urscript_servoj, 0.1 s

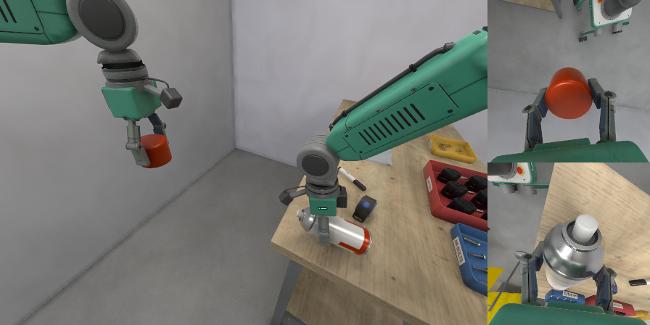R joints 132 1 35 107 -50 -54 -15, 435 -143 964, -4 -27 -96, 99 -17 0, 67. L joints 137 45 62 113 -58 -85 -31, 423 255 1163, 0 0 -100, -100 0 0, 63. Torso joints 347. Base. Camera 131 17 1367, 80 12 -59, 15 -99 0
servoj([2.3007, 0.0162, 0.6050, 1.8756, -0.8800, -0.9350, -0.2587]) # right
rq_move(108) # right
servoj([2.3958, 0.7803, 1.0795, 1.9726, -1.0116, -1.4883, -0.5438]) # left
rq_move(116) # left
set_torso([0.347])
set_base([0.000, 0.000, 0.0000])

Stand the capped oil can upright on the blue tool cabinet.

servoj([2.3372, 0.1319, 0.6156, 1.9409, -0.8920, -0.8317, -0.2837]) # right
rq_move(156) # right
servoj([2.3716, 0.6656, 1.1040, 1.9447, -0.9816, -1.4377, -0.4783]) # left
rq_move(123) # left
